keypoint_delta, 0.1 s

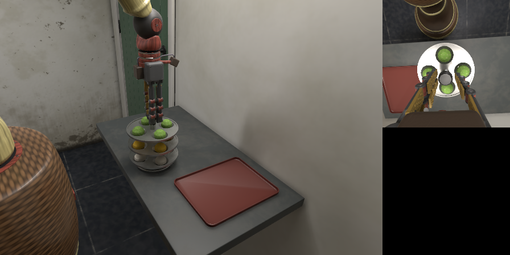R -116 369 748, 0 100 -1, -51 1 86, 44. Base. Camera 1323, 2 49 87, 100 -4 0

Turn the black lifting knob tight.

R500500499500499501499499500 B500500500
